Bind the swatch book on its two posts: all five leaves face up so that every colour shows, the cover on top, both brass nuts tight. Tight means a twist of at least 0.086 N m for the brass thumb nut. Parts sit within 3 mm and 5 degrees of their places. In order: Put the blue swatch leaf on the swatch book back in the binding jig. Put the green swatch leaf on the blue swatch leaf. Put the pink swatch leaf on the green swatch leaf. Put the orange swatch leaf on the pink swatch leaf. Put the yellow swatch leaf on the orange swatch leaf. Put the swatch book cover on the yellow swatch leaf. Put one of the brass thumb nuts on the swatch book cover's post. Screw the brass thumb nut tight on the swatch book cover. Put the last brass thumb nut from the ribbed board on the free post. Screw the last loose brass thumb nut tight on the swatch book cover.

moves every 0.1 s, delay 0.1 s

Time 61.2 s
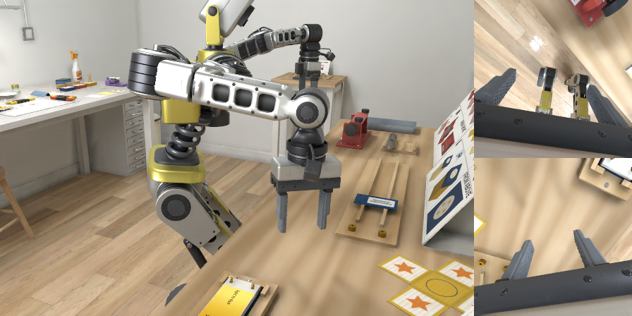C519 R533590423500600500403500475063e465525441 L561568613500600500516500401110e525524674

R533501536501483500500e525504489
R533501536500483500500e528505489
R534500536500483500500e532508489
R534499536500483500500e537509490
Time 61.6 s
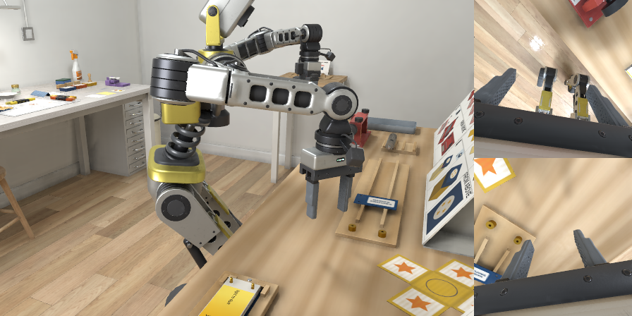C519 R547590439499600500413499451063e478528436 L561568613500600500516500401110e524524674

R534500536500483500500e538511491
R534500536500483499500e541512494
R534500536501483499500e541514496
R533501536501483500500
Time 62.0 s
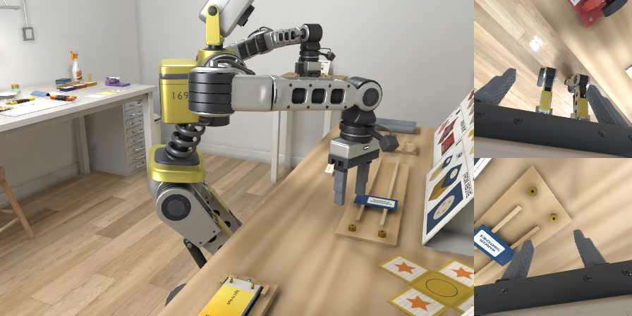C519 R562590455500600500429500430063e496533433 L561569613500600500516500401110e525524674

R534502535500483500500
R533504535500483500500
R529507532500484499500
R523510526500487499500
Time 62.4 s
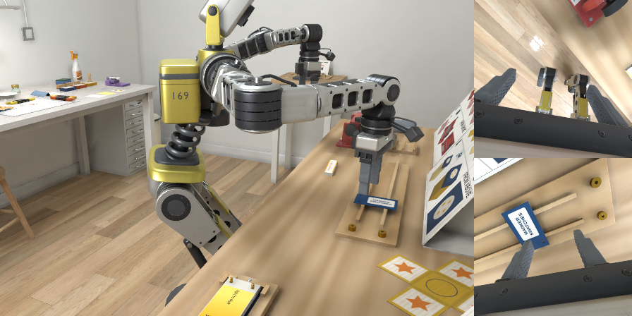C519 R577591470499600500449500414063e516540436 L561568613500600500516500401110e525524674

R514512515500492500500
R506514506
R502509502
hold
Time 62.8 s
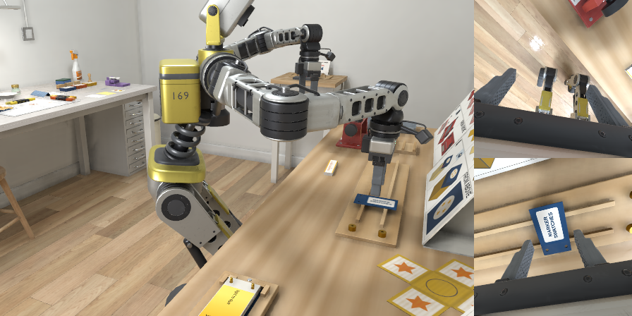C519 R582596476499600500458500409063e521542438 L561568613500600500516500401110e524524674

hold
hold
hold
R500508499
R500515499
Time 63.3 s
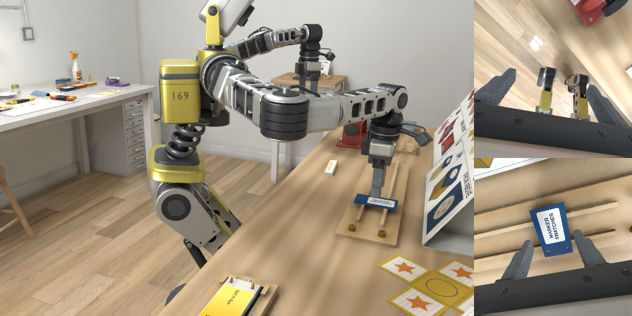C519 R582598476500600500458500409063e521542438 L561568613500600500516500401110e524524674

R500516499
R500513500
R500509500500499500500
hold
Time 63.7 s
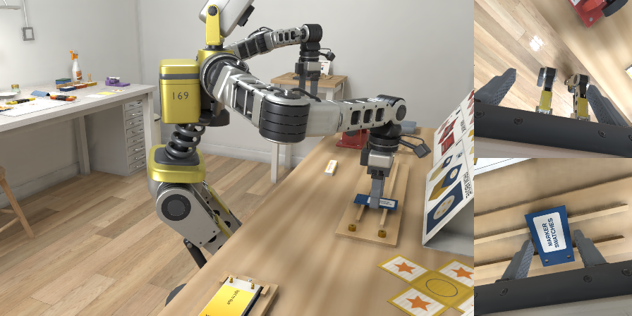C519 R582603476500600500459500409063e521543438 L561568613500600500516500401110e524524674

hold
R500500500500500500488
hold
hold
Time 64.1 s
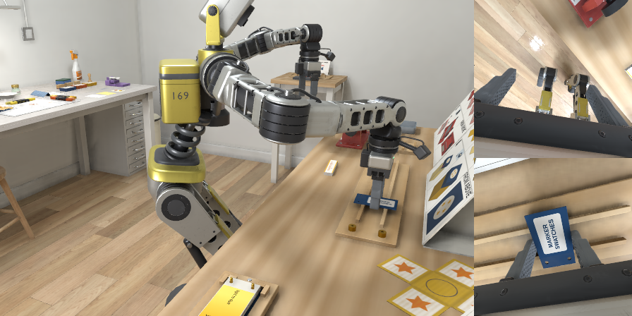C519 R582604476500600500459500409055e521543438 L561568613500600500516500401110e524524674

hold
R500499500500500500494
R500493500
R500486500
R500484500
R500485500
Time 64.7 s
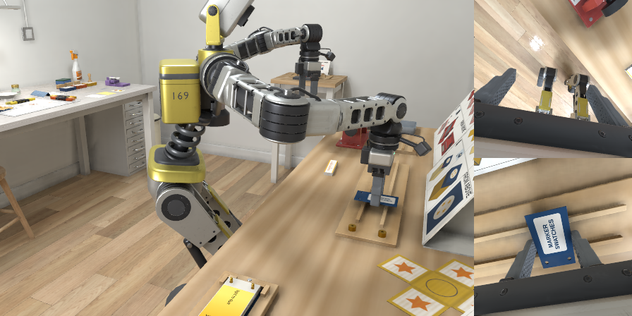C519 R582600476500600500459500409055e521543438 L561568613500600500516500401110e524524674

R500491501
hold
R500500500
hold
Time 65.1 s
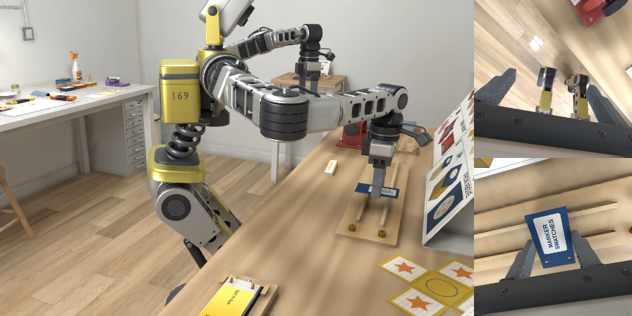C519 R582596476500600500459500409055e521542438 L561568613500600500516500401110e524524674

R499500499
R494497493500502500500
R487493486500504500500
R480490479500508500500
R474489473500513500500
